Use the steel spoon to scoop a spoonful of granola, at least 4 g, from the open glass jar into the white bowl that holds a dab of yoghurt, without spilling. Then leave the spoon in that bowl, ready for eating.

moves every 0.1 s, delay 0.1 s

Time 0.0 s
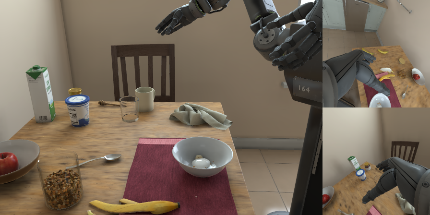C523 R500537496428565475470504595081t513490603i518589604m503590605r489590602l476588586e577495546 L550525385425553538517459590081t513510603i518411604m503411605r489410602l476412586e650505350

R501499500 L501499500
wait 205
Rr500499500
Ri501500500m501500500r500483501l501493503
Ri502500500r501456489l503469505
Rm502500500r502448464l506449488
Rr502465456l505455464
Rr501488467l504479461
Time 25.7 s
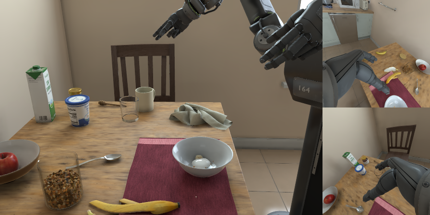C523 R496541496427560467483530594080t513493604i519584606m505586605r492534556l482533550e575497547 L548530385441570540538481590078t513505605i520416606m505414605r492466555l482467550e647506350

R479527501461521491500t500517502i500496501m500494501r500500498l501500499 L491522498461540487500t500500499i500503500m500504500l500500501
R479529499462523490500t500502500i501500499m500496500r500499500l501500500 L492523497460541487500t500504498i500502499m500503499r500500501l500500501e486502502
R479530497462523489500t500500499i501502499m500496500 L492524496460542487500t500493501i500503501m500505500r500500499l500500499e486501503
R479532495463524488500i500503498m500497499r500500501l500500501 L492524495460542487500t500499500i500500499m500501500r500499500l501500500
R479533493464525487500t500502500i500501498m500495500 L492524494461542488500t500497499i500503499m500505500
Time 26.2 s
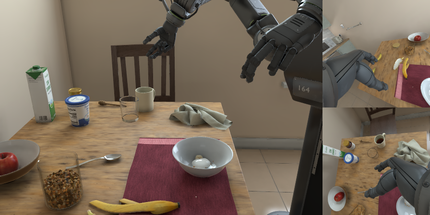C523 R486553496423550460516576563067t513500605i520579607m505581605r492533555l482533550e566506552 L545541383476596516582511556065t513498605i520421606m505421605r492466555l482467550e641507350

R479533490465525485500t500504500i500499499m500498500 L493524494461542488500t500500499i500501499r500500501
R479534488466526483500t500515500i500499500m500494500r500500498l500500498 L493525494461542488500t500498500i500505500m500505500
R479534485467526482500t500501500i500503499m500498500r500500499l501500500 L493526493461543488500t500496500i500503500m500502500e485504503
R479534482469527481500t500502500i500498499m500495500r500500501 L493526493462543489500t500484499i500509500m500507499r500500498l500500498e486504503
R479533479471527479500i500493499m500496500r500500501l500500501 L493527493462543489500t500497500i500504500m500505500r500500499l499500500e487504503
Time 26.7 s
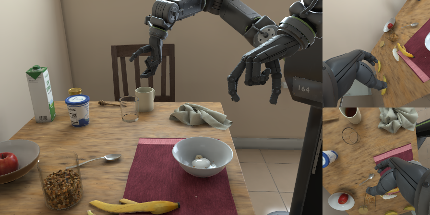C523 R476567491421550464550586508057t513507605i520580606m505575605r492534555l482533549e554518553 L542551379490595471599507491056t513495605i519426605m505426605r492466556l483467550e635509351

R479533477472527477500t500503500i500491500m500495500 L492527493462543489500t500497500i500505500m500505500e486505503
R479534473473528476500t500503500i500496500m500496500 L492527492462544489500t500495500i500504500m500503500e486506503
R479535471475529475500t500503500i500496500m500495500 L491527493462544490500t501483498i500508500m500507499r500500498l501499498e487506503
R479537467477529474500t500504500i500497500m500495500 L491527494462544490500t500498500i500504500m500504500r500500501l501500500e487506503
R479538465479529473500i500494500m500495500 L491527494463544490500t500492498i500506499m500506499r499500500l501500500e487506503
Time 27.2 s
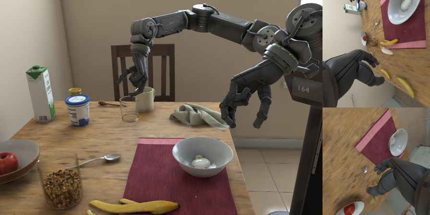C523 R467582481428564474568557455047t513510605i520571606m505568605r492534556l482533550e539534549 L537562374473571435575472440032t513480604i519436605m505435604r492466554l482467549e630511352

R478540462481530472500t500504500m500495500 L491527495463544490500t499504501i500502500m500501501r500500502l500500501e488506503
R478542459484531471500t500504500i500495500m500495500 L490527496463545491500t500496499i500502500m500501500r500500501e488505503
R477545455486532472500t500504500i500495500m500495500 L490527497463545491500t501484496i500508499m500507499r500500498l500500499e488505504
R476545454489532473500t500504500i500494500 L490526498463545492500t500499500i500504500m500504500r500499500l500500501e488504505
R477545458492528478500t500504500 L490526499464545492500t500501501i500501500m500500501r500500501l500500501e489503505
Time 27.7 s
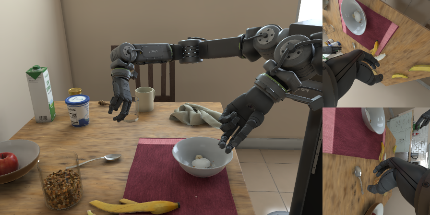C523 R458601465450585482554514417033t513516605i520563606m505560605r492534556l482533550e526564534 L531573373437540434524429434017t513471602i519443605m505441604r492466554l482467549e625513353

R478542465495522483500t500510498i500494499m500495499r500500499l500500499 L490525500465545492500t499508502i500499501m500500501l500500501e488502506
R481537476497514490500t501519495i499490497m500491497r500500497l501500498 L491523501467542493500e488501507
R485531485t499500500i501500500m500501500r500501500l501500500 L493520501471538494500
R490521493i501504501r500500501l500500501 L496514501478528496500
R494512497t499491502 L498508501486517497500
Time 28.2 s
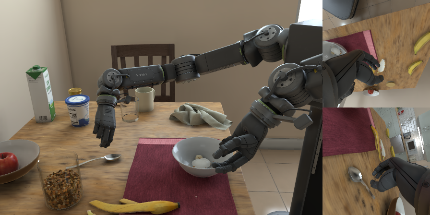C523 R450618453465593487533499406016t513526603i520555605m505555604r492534555l482533549e521576515 L526582373409524466485405472024t512478604i519442605m505442605r492466556l482467550e620514355

Ri500502500 L500504501493508498500
hold
hold
hold
hold
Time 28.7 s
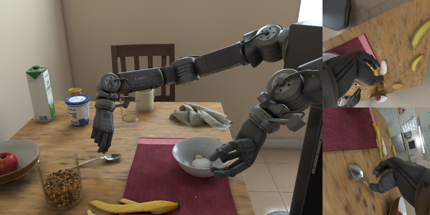C523 R449620452465593487533500406026t512520604i520559605m505559605r492534555l482533550e520577512 L525584374406524474480404482024t512479604i519442605m505442605r492466556l482467550e619514357

hold
hold
R502498501 L502498500
L503498500
hold
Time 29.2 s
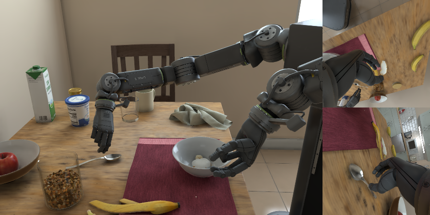C523 R449620453464593488533500406026t512520604i520559605m505559605r492534555l482533550e520577512 L525584374406524474480404482024t512479604i519442605m505442605r492466556l482467550e619514357

R502498500
hold
hold
hold
hold
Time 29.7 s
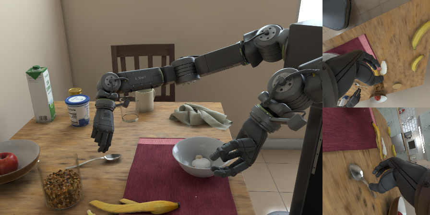C523 R449619453464593488533500406026t512520604i520559605m505559605r492534555l482533550e520577512 L526584374406524474480404482024t512479604i519442605m505442605r492466556l482467550e619513356

hold
hold
hold
hold
hold
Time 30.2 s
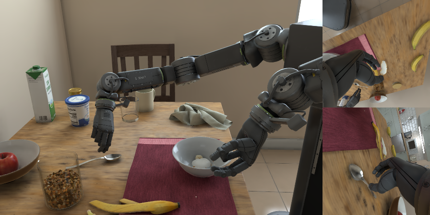C523 R449619453464593488533500406026t512520604i520559605m505559605r492534555l482533550e520577512 L526584374406524474480404482024t512479604i519442605m505442605r492466556l482467550e619513356

hold
hold
hold
hold
hold
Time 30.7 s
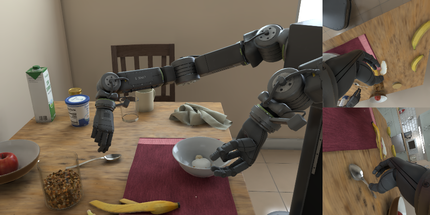C523 R449619453464593487533500406026t512520604i520559605m505559605r492534555l482533550e520577512 L526584374406524474480404482024t512479604i519442605m505442605r492466556l482467550e619514356

hold
hold
hold
hold
hold
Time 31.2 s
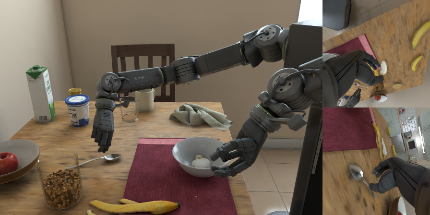C523 R449619453464593487533500406026t512520604i520559605m505559605r492534555l482533550e520577512 L526584374406524474480404482024t512479604i519442605m505442605r492466556l482467550e619514356

hold
hold
hold
hold
hold
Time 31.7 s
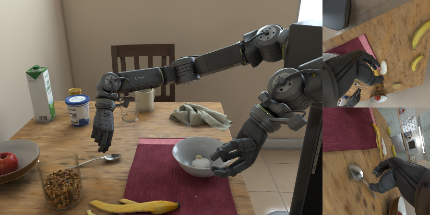C523 R449619453464593487533500406026t512520604i520559605m505559605r492534555l482533550e520577512 L526584374406524474480404482024t512479604i519442605m505442605r492466556l482467550e619513356

hold
hold
hold
hold
hold
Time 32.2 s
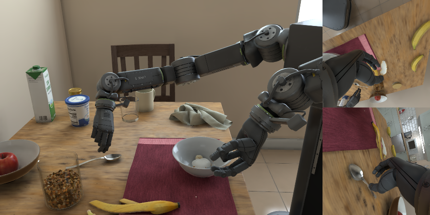C523 R449619453464593487533500406026t512520604i520559605m505559605r492534555l482533550e520577512 L526584374406524474480404482024t512479604i519442605m505442605r492466556l482467550e619514356

hold
R501500500500502499500
R501501500501504498500i500499500
R499504499501508494500
R496507499502512491500i500501500
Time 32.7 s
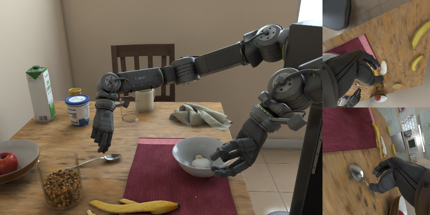C523 R449620453466593489530500405026t512520604i520559605m505559605r492534555l482533550e520577512 L526584374406524474480404482024t512479604i519442605m505442605r492466556l482467550e619514356

R494510498502515489500i500499500
R494511498502516488500i500500501
R495511498502515489500t501506499i500497499m500498499r500500499l501500499
R497512499502512491500t500501500i500499500m500499500r500501500l501500500
R498511500t501506499i500496499m500497499r500500499
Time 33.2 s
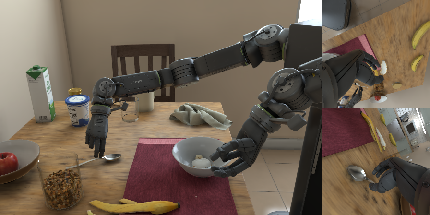C523 R446625452480598497510499401022t513523604i520557605m505558605r492534555l482533550e518577506 L526584374406524474480404482024t512479604i519442605m505442605r492466556l482467550e619513356

R500510500501504498500t500498501i500500501m500500501r500500501
R501507500
R501505500
Rt500499500i500501500
hold
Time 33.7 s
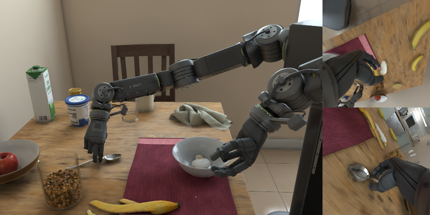C523 R446629452483598499505500400023t512522605i520557606m505557606r492534556l483533550e518577502 L526584374406524474480404482024t512479604i519442605m505442605r492466556l482467550e619513356

hold
Rt500503500i500495500m500497500
Rt500505500i500494500m500494500
Rt500505500i500493500
Rt500505500i500493500m500494500
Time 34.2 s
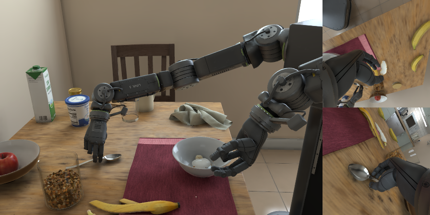C523 R446629452483598499505500400016t513525605i520552606m505554606r492534556l483533550e518577502 L526584374406524474480404482024t512479604i519442605m505442605r492466556l482467550e619513356

Rt500505500i500493500m500494500
Rt500504500i500493500m500494500
Ri500494499
Rt502516494i498492496m499493496r500500499l500500499
R502499500t504531484i496486492m499486491r500500497l500500498
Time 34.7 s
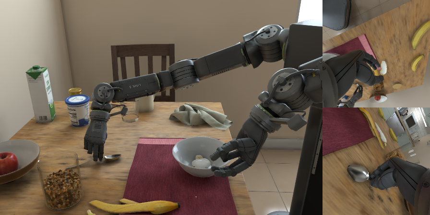C523 R446629452483598499505500400005t512528605i521544606m505547606r492534556l483533550e518577502 L526584374406524474480404482024t512479604i519442605m505442605r492466556l482467550e619513356

Rt507540474i494482489m499482487
R502499500t507535478m500483490r500500497l501500498
R502498500m500483489l501500498
R502496500t507532478m499483488r500500498 L501500500
R503491501m499483488r500500498l500500498
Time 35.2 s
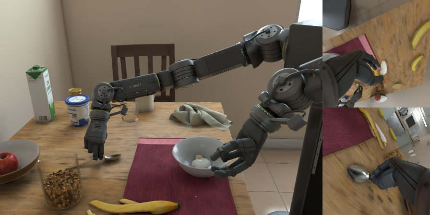C523 R446629452483598499505500400000t511536602i520541604m505546605r492534552l483533547e518577502 L526584374406524474480404482024t512479604i519442605m505442605r492466556l482467550e619514356

R504487501t508533478i494482491m498481488r500500498l500500498
R506481502
R508476502r500500498l500501498
R509474502i495484490
R510475503t507528480i495486492m498481488r500501498
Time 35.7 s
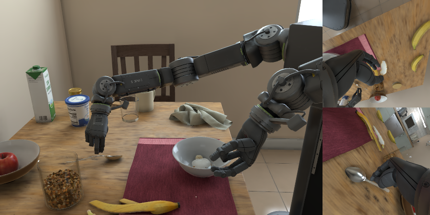C523 R447622453482598499505500400000t511542600i518536603m505544604r492533549l482533544e518576506 L526584374406524474480404482024t512479604i519442605m505442605r492466556l482467550e619514356

R509479502l500501499
R508484501i496487492
R505490501m498481488r499501499
Rl500501500
Rr500501499
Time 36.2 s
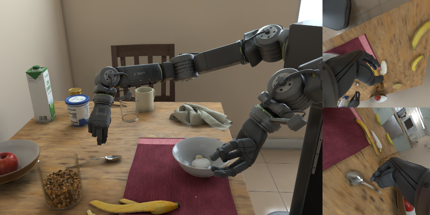C523 R450615453482598499505500400000t511542600i518535602m505544604r492535547l482534543e519574512 L526584374406524474480404482024t512479604i519442605m505442605r492466556l482467550e619514356

Rt506525484i497490494m498483490r500501499l500501499
Rt505517490i499494497m498487493r500501498
Rt504509495i500498499m499491496l500501498
Rt504501499i503501501m498495498r500501498
Rt504494502i504504502m497498500l500500499
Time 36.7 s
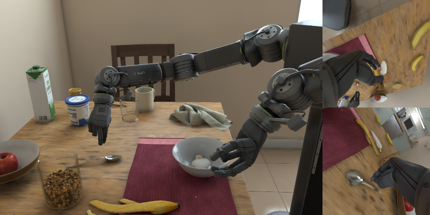C523 R450615454483598499505500400000t510541600i518536603m506545606r492536545l481536541e519574512 L526584374406524474480404482024t512479604i519442605m505442605r492466556l482467550e619514356

Rt503494501r500500502l500499502
Ri501503501r500499504l501498503
Rm500499499r500499504l501498504
Rr500499503
Rm500499499
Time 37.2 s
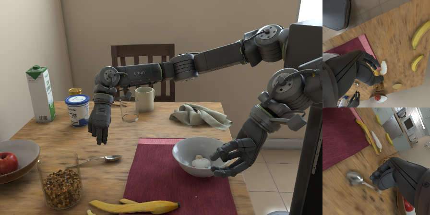C523 R450615454483598499505500400000t511536601i520539604m504544606r492535549l482534544e519574512 L526584374406524474480404482024t512479604i519442605m505442605r492466556l482467550e619514356

Rr500500501l500500501
hold
Rr500500501
Rm501499500
hold
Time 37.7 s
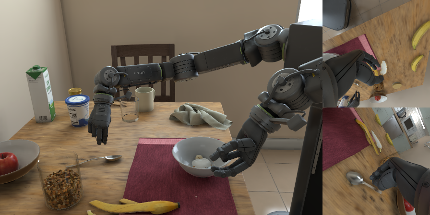C523 R450615454483598499505500400000t512536601i520539605m504544605r492535551l482534546e519574512 L526584374406524474480404482024t512479604i519442605m505442605r492466556l482467550e619514356

hold
Rm500498499
hold
hold
Ri501501500
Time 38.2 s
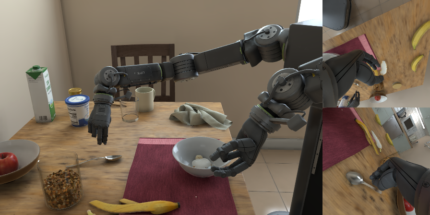C523 R450615454483598499505500400000t512535601i521539605m505543605r492535551l482534546e519574512 L526584374406524474480404482024t512479604i519442605m505442605r492466556l482467550e619514356

hold
Rt502500500
hold
hold
hold
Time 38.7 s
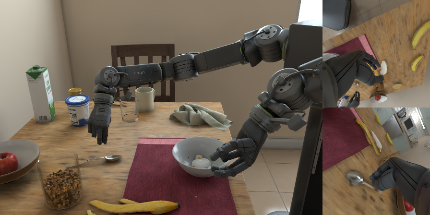C523 R450615454483598499505500400000t512535601i521538604m505543605r492535551l482534546e519574512 L526584374406524474480404482024t512479604i519442605m505442605r492466556l482467550e619514356

Rt502500501
hold
hold
hold
hold
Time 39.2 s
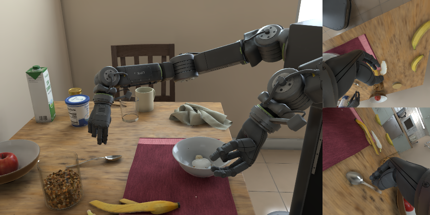C523 R450615454483598499505500400000t512535602i521538604m505543605r492535551l482534546e519574512 L526584374406524474480404482024t512479604i519442605m505442605r492466556l482467550e619514356

hold
hold
R501500500
R500501500t501495501i502507502m500504500r500500501l500500501
R499504499500499500500t501488501i502513503m500510500r500500502l500500502
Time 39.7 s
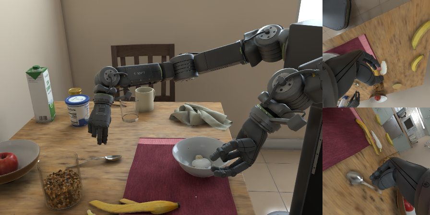C523 R450615454483598499505500400000t512535602i521539604m505543605r492535551l482534546e519574512 L526584374406524474480404482024t512479604i519442605m505442605r492466556l482467550e619514356

R498507499t501485501i501517502m500513500r500500503l500500503
R496510498i501515502r500500502l500500501
R495512498500499500500t500495500i500509499r500500502l500500501
R494513498500498500500t500499501i499504499m500502500l500500501
R495513498
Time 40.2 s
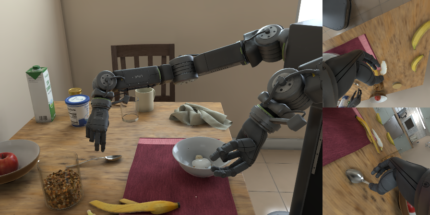C523 R448619453483599499507500400023t513520603i522556607m505556605r492535554l482534548e518574509 L526584374406524474480404482024t512479604i519442605m505442605r492466556l482467550e619514356

R495512499500498501500r500499501l501499502
R496512499l501499501
R497512499t500501500i499500499
R498511499500499500500
R500511499
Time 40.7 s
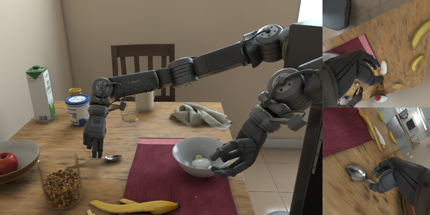C523 R445625452483598498509500400023t513521604i520557606m505557605r492534555l482533550e517575502 L526584374406524474480404482024t512479604i519442605m505442605r492466556l482467550e619514356

R501511499
R502510500
R502509500
R502506500
R502504500
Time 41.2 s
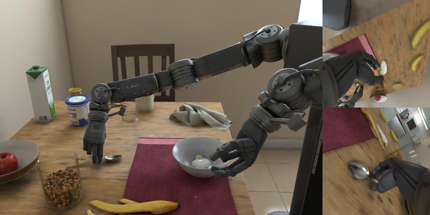C523 R445630452483599498510500400023t513521604i520557605m505557605r492534555l482533550e517576499 L526584374406524474480404482024t512479604i519442605m505442605r492466556l482467550e619514356

hold
hold
hold
Rt500504500i500495500m500495500
hold
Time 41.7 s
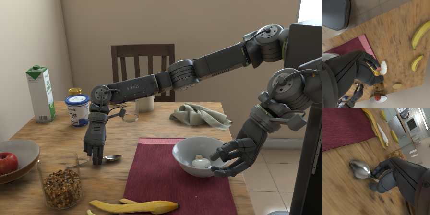C523 R445631452483599498509500400023t513522604i520557605m505557605r492534555l482533550e517576498 L526584374406524474480404482024t512479604i519442605m505442605r492466556l482467550e619514356

Ri500495500m500495500
Rt500503500i500495500m500495500
Rt500503500i500495500m500495500
Ri500495500m500495500
Rt499503501i500495500m500495500
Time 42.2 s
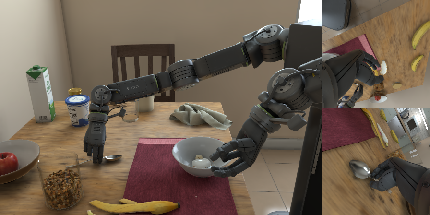C523 R445631452483599498509500400009t513527604i520548605m505548605r492534555l482533550e517576498 L526584374406524474480404482024t512479604i519442605m505442605r492466556l482467550e619514356

Rt499503501i500495500m500495500
Rt500504500i500495500m500496500
Rt500505500m500499500
Rt502517493i498493496m499492495r500500499l500500499
Rt504531484i495486492m499485490r500500497l500500498
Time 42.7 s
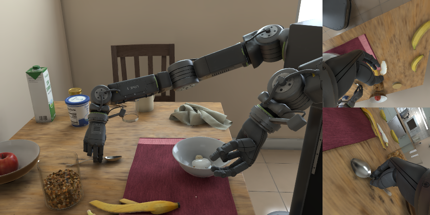C523 R445631452483599498509500400000t512531605i521543606m505543606r492534555l482533550e517576498 L526584374406524474480404482024t512479604i519442605m505442605r492466556l482467550e619514356

Rt506537474i494482488m498481486
Rt506532477i494484491m499484489l501500498
R502498500t505527480r500500498l501500498
R502496500t505521485m499493496r500500498
R502492500i495486492r500500498l500500498
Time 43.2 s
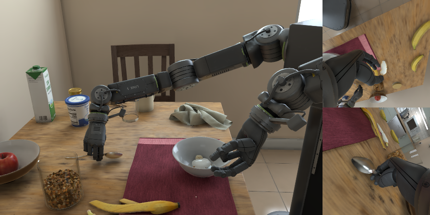C523 R445631452483599498509500400000t513547598i519537603m504532598r492534552l483533547e517576498 L526584374406524474480404482024t512479604i519442605m505442605r492466556l482467550e619514356

R503488500t505522484m499493496r500500498l500500498
R505483501r500500498
R508478502i495485492m499492495r500500498l500501498
R509475503t505523483
R510474502r499501498
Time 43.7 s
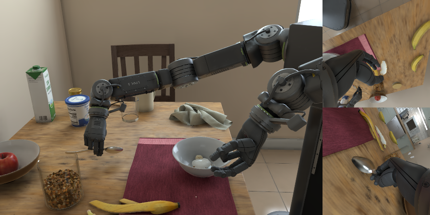C523 R446625453483598498509500400000t513546599i519538604m504532599r492534549l482533544e517576502 L526584374406524474480404482024t512479604i519442605m505442605r492466556l482467550e619514356

R510477502i494484490l500501499
R509481502t506524482
R507487501r500501499
R504492500500500500500i495485491l500501500
Rr500501500
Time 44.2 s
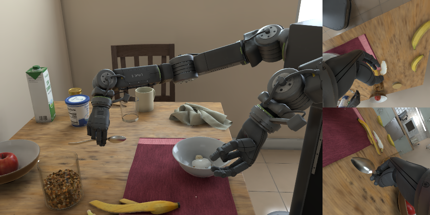C523 R449617453483598498509500400000t513546599i519537603m504532599r492535547l482535543e518574509 L526584374406524474480404482024t512479604i519442605m505442605r492466556l482467550e619514356

Rr500501500
hold
hold
hold
hold
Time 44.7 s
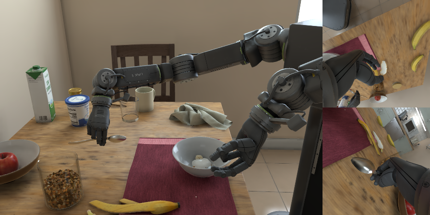C523 R449617453483598498509500400000t513546599i519537603m504532599r492536547l482535543e518574509 L526584374406524474480404482024t512479604i519442605m505442605r492466556l482467550e619514356

hold
hold
hold
hold
hold
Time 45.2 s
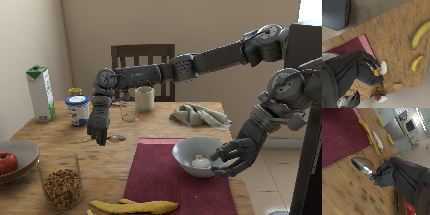C523 R449617453483598498509500400000t513546599i519537603m504532599r492536547l482535543e518574509 L526584374406524474480404482024t512479604i519442605m505442605r492466556l482467550e619514356

hold
hold
hold
hold
hold
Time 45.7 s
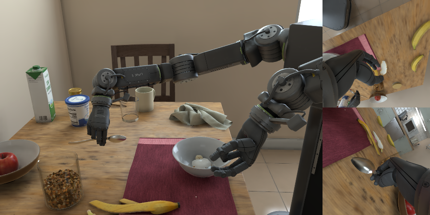C523 R449617453483598498509500400000t513546599i519537603m504532599r492536547l482535543e518574509 L526584374406524474480404482024t512479604i519442605m505442605r492466556l482467550e619514356

hold
hold
hold
hold
hold
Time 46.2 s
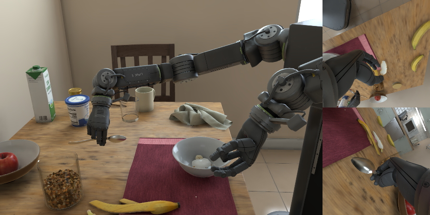C523 R449617453483598498509500400000t513546599i519537603m504532599r492536547l482535543e518574509 L526584374406524474480404482024t512479604i519442605m505442605r492466556l482467550e619514356

hold
hold
hold
hold
hold
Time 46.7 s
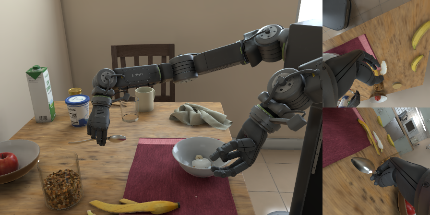C523 R449617453483598498509500400000t513546599i519537603m504532599r492536547l482535543e518574509 L526584374406524474480404482024t512479604i519442605m505442605r492466556l482467550e619514356

hold
hold
hold
hold
R503496500501499501500
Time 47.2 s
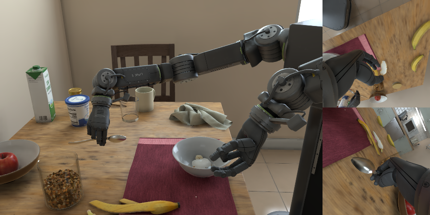C523 R449617453483598498509500400000t513546599i519537603m504532599r492536547l482535543e518574509 L526584374406524474480404482024t512479604i519442605m505442605r492466556l482467550e619514356

R504493499501497502500 L501500500
R507484497502494506500 L500500500500501501500
R509475495504490509500 L499501501500502501500
R513466492505486512500e499484513 L498501501499502501500
R515462489507482515500 L497501501499502501500
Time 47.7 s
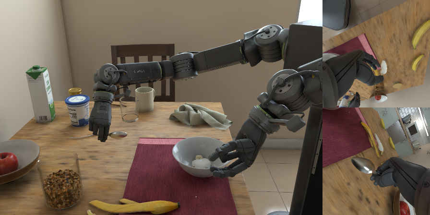C523 R451612452476597500517504402000t513546599i519537603m504532599r492536547l482535543e518573512 L525584374406523475481403483024t512479604i519442605m505442605r492466556l482467550e619514356

R518464484507480516500e498482509 L496502501499503502500
R521469478508479517500e497484504 L496502501499503502500
R523474473508478518500 L496502500499503502500
R524478469508477519500 L496502500499503502500
R524480467508477519500e495491492 L497502501
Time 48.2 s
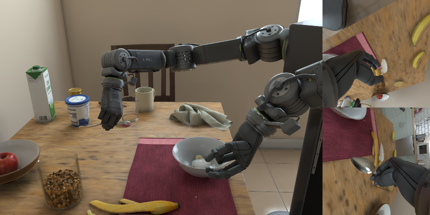C523 R457599444453588500541522411000t513546599i519537603m504532599r492536547l482535543e517566516 L523585375405521478482403485024t512479604i519442605m505442605r492466556l482467550e618515356

R524482466509477519500e495491490 L497502501500503501500
R524485465509477519500 L496502501500503502500
R525488464509477519500 L496502501499503502500
R525491462508477519500e494495482 L496502501499503502500
R524493462508477519500e494494481 L496502501499503502500
